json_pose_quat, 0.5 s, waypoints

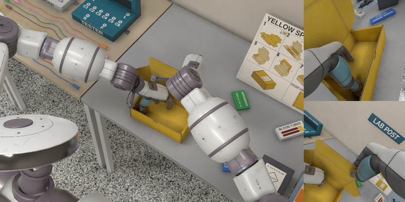R 734 -70 262, 21 5 -98, 95 23 21, 0, tips 23 47 153, 28 65 155, 9 54 87. L 683 42 22, -1 -1 -100, -76 65 0, 54, tips 21 -7 154, 22 -110 154, 9 -54 93. Base. Camera -56 -478 1483, 44 32 -84, 59 -81 0
{"right": {"position": [0.734, -0.070, 0.262], "rotation": [0.068, 0.615, 0.781, 0.083], "gripper": 0.000, "thumb": [0.023, 0.047, 0.153], "index": [0.028, 0.065, 0.155], "middle": [0.009, 0.054, 0.087]}, "left": {"position": [0.683, 0.042, 0.022], "rotation": [0.005, 0.419, -0.908, 0.001], "gripper": 0.054, "thumb": [0.021, -0.007, 0.154], "index": [0.022, -0.110, 0.154], "middle": [0.009, -0.054, 0.093]}, "base": [0.000, 0.000, 0.000]}

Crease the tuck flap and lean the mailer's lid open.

{"right": {"position": [0.764, -0.067, 0.260], "rotation": [0.137, 0.602, 0.768, 0.170], "gripper": 0.001, "thumb": [0.024, 0.070, 0.144], "index": [0.029, 0.043, 0.145], "middle": [0.009, 0.054, 0.080]}, "left": {"position": [0.683, 0.044, 0.000], "rotation": [0.006, 0.418, -0.908, -0.002], "gripper": 0.039, "thumb": [0.021, -0.015, 0.154], "index": [0.022, -0.099, 0.155], "middle": [0.009, -0.054, 0.086]}}
